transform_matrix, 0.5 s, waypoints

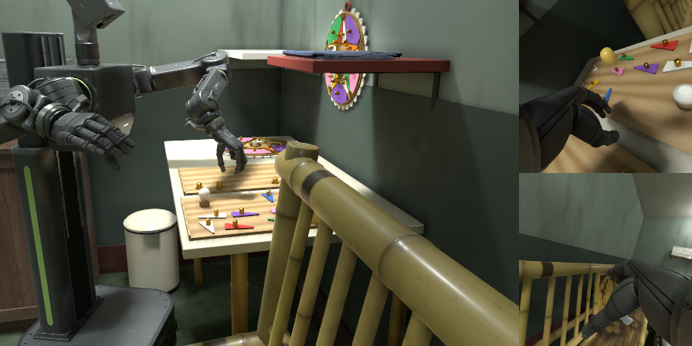R 390 -577 258, 72 1 -69, 53 -65 54, 81, tips 13 -10 103, 18 89 104, 3 90 105, -11 90 102, -24 88 86. L 470 -40 84, 0 1 -100, -97 26 1, 31, tips 13 -18 105, 20 -61 106, 5 -61 106, -8 -34 56, -17 -33 50. Base. Camera 694 -1237 437, -11 95 -29, 99 12 1
right matrix: 0.448 0.529 0.720 0.390 0.758 -0.652 0.007 -0.577 0.473 0.543 -0.694 0.258; gripper: 0.081; thumb: 0.013 -0.010 0.103; index: 0.018 0.089 0.104; middle: 0.003 0.090 0.105; ring: -0.011 0.090 0.102; little: -0.024 0.088 0.086
left matrix: -0.258 -0.966 -0.005 0.470 -0.966 0.258 0.008 -0.040 -0.007 0.007 -1.000 0.084; gripper: 0.031; thumb: 0.013 -0.018 0.105; index: 0.020 -0.061 0.106; middle: 0.005 -0.061 0.106; ring: -0.008 -0.034 0.056; little: -0.017 -0.033 0.050
base: 0.000 0.000 0.000

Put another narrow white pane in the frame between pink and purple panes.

right matrix: 0.447 0.530 0.721 0.390 0.759 -0.651 0.008 -0.577 0.474 0.544 -0.693 0.258
left matrix: -0.519 -0.855 -0.001 0.468 -0.855 0.519 -0.007 -0.213 0.007 -0.003 -1.000 0.063; ring: -0.008 -0.034 0.055
